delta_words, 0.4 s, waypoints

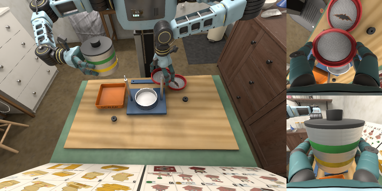R -201 314 414, 98 5 -17, -17 0 -99, 104, tips 19 -59 131, 19 61 132, -19 60 132, -19 -60 132. L 50 488 477, 0 100 -1, 60 -1 -80, 102, tips 19 59 132, 19 -59 132, -19 -59 133, -19 59 132. Base. Camera 1404, -8 81 59, 100 9 0

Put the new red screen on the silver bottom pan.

R left 1 up 1 away 1 tipaway 0 close 15t500535502i499445498m499448498r499552498 L left 80 up 2 away 7 cw 3 close 15t500488502i500521503m500519503r500480503 B500500500
